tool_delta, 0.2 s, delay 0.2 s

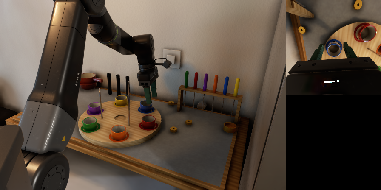R 35 414 866, 14 99 -6, -35 -1 -94, 62. Base. Camera 511, 0 42 91, 100 1 0

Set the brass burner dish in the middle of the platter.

R589502518506495453500 B500500500
